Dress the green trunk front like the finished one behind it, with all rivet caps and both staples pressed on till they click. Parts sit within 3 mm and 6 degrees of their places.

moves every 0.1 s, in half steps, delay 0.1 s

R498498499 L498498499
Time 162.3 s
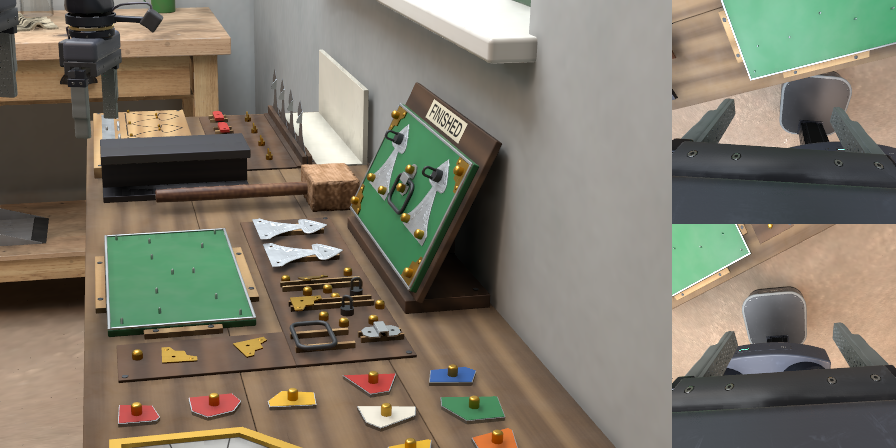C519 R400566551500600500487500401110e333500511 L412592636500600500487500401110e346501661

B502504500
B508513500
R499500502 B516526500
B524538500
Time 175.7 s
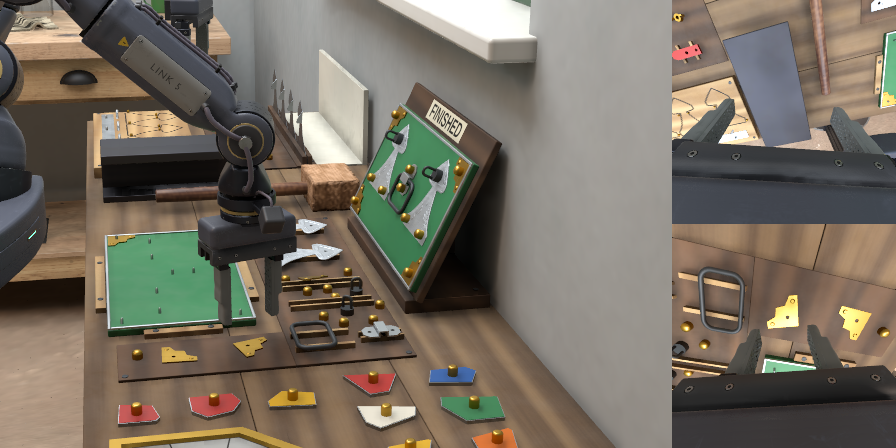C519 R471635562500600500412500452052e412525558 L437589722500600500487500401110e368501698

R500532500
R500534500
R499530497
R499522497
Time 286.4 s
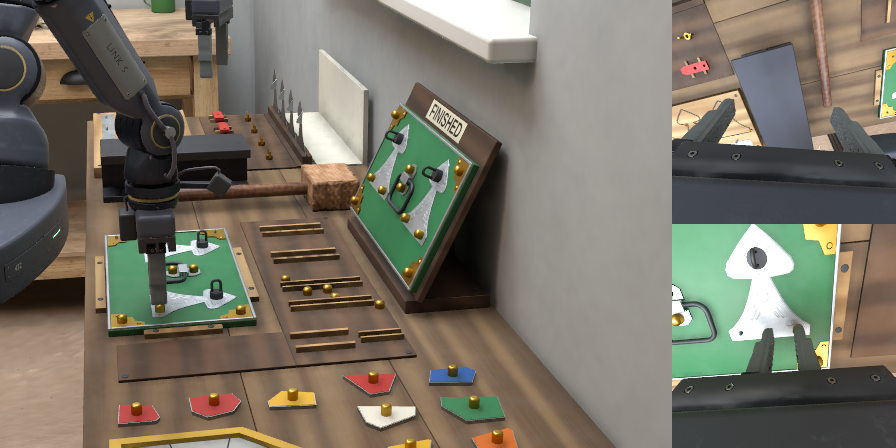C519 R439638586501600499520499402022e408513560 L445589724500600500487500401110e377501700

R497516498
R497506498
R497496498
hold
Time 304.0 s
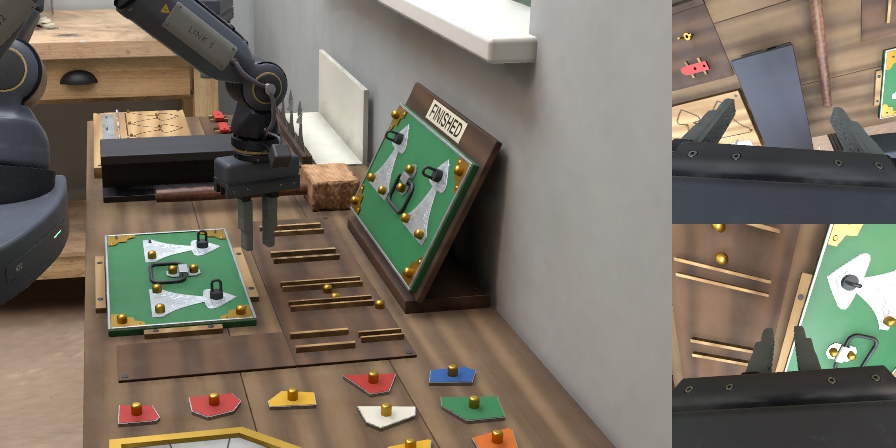C519 R476630612500600500409500459022e419524587 L445589724500600500487500401110e376501700

R604504455500538500500
R586510463501524498500
R559520472501514498500
R530522485
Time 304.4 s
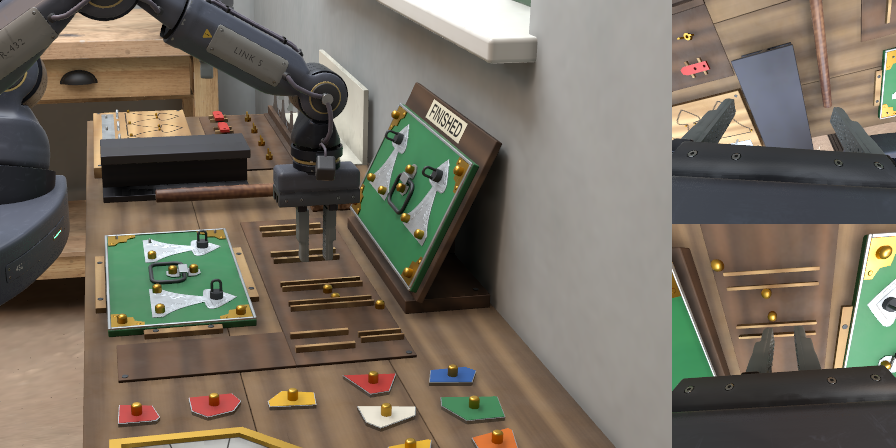C519 R494632605500600500402500479022e428535586 L445589724500600500487500401110e376501700

R510512495498502499500
hold
R498498499501500498500
hold
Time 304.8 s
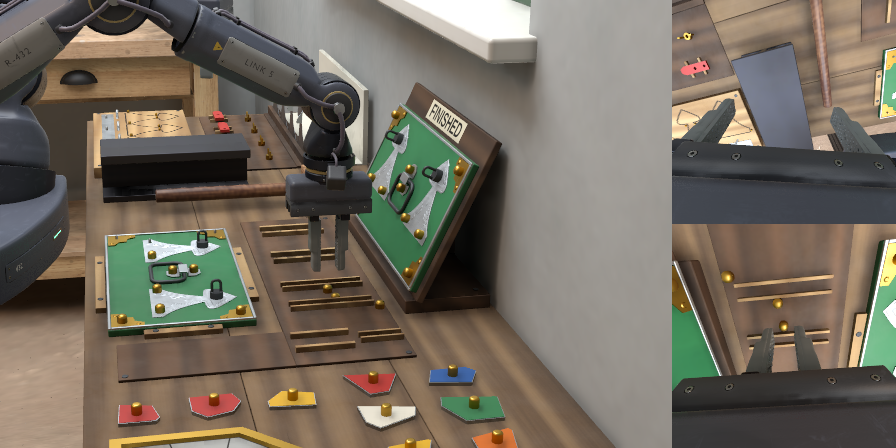C519 R495634604500600500402500480022e429537586 L445589724500600500487500401110e376501700

hold
R498508499
R498520499
R498530499
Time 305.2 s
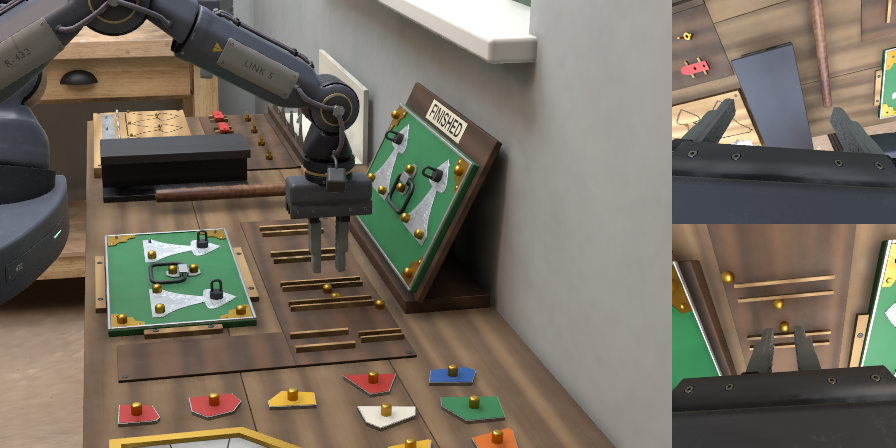C519 R496636604500600500402500480022e430538586 L445589724500600500487500401110e376501700

R498532499
R498528499
R497520498
R499510497
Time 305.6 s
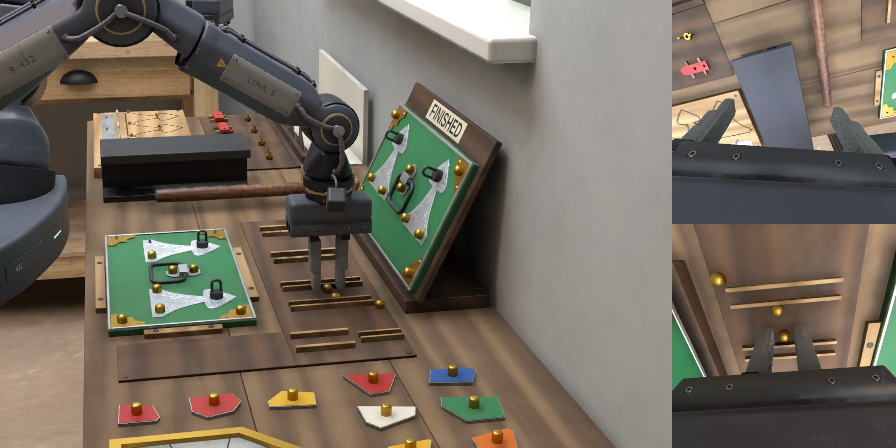C519 R496642604500600500402500480022e431541587 L445589724500600500487500401110e376501700

hold
hold
hold
R497498498500500500477
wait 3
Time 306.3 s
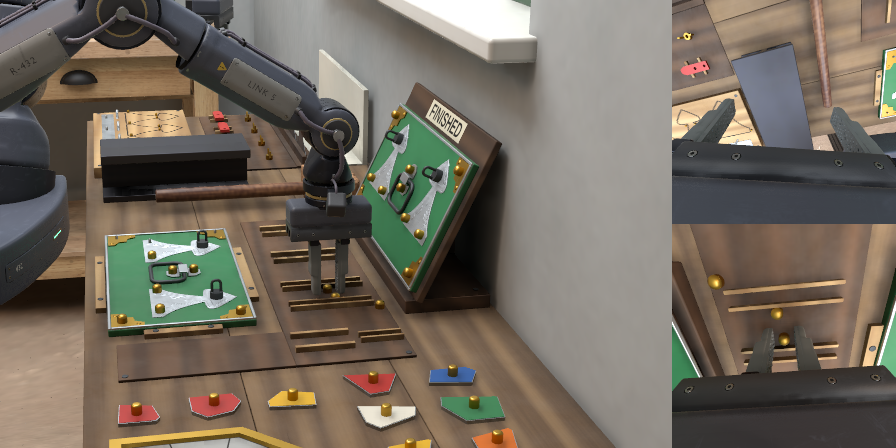C519 R496643604500600500402500480022e431542587 L445589724500600500487500401110e376501700

hold
hold
R498486499
R497462501
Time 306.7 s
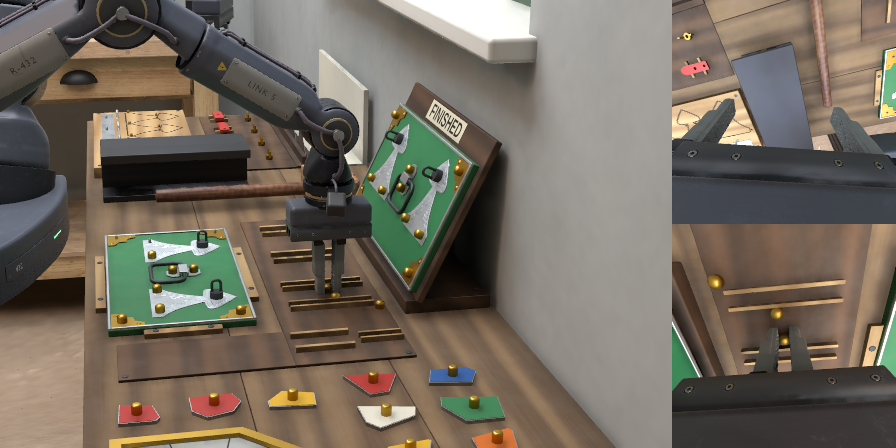C519 R496642604500600500402500480012e431541586 L445589724500600500487500401110e376501700

R485444517500494500500
R464440541500484500500
R442454568500474500500
R430474584500462500500
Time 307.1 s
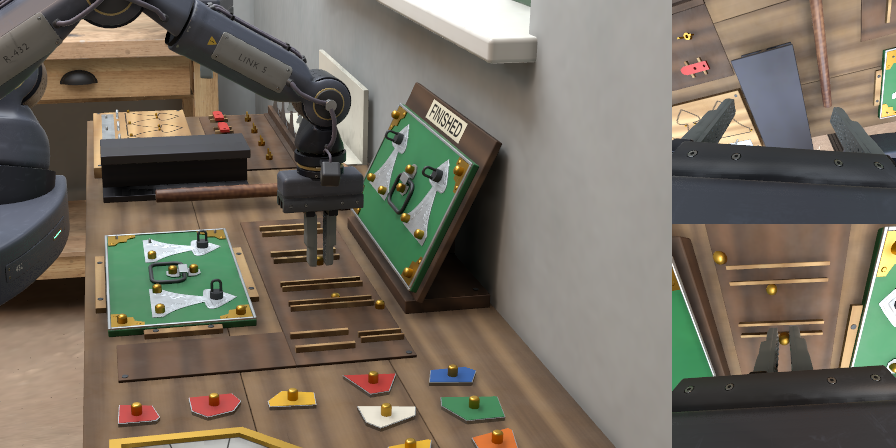C519 R489631612500600500405500470012e425533589 L445589724500600500487500401110e376501700

R427494587500452500500
R428500585500442500500
R430500581500436500500
R431498582500434500500
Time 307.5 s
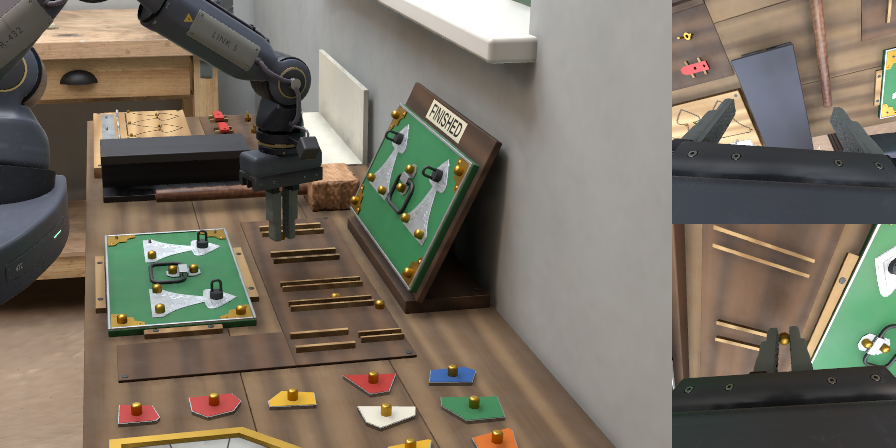C519 R475631630500600500424500435012e419528596 L445589724500600500487500401110e376501700

R431498582500436500500
R429498586502442501500
R426500588502452501500
R427502587500464500500e481504540
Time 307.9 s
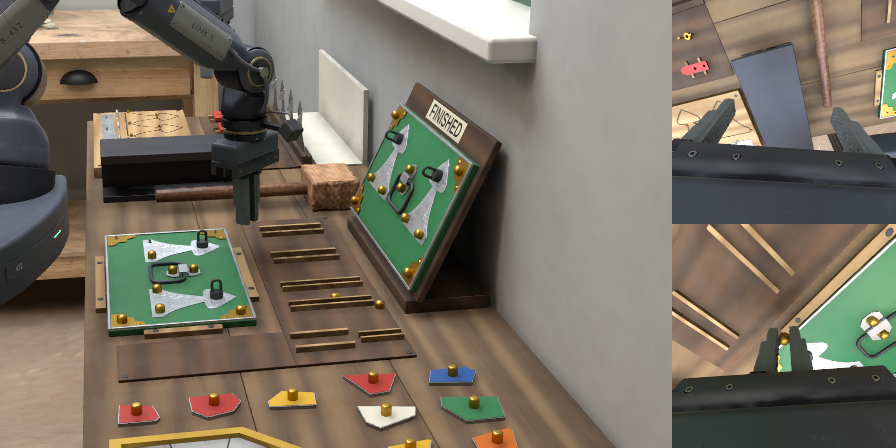C519 R461631648500600500456500410012e415527603 L445589724500600500487500401110e376501700

R436508576500474500500
R458518550500486500500
R477518526502494501500
R489510510
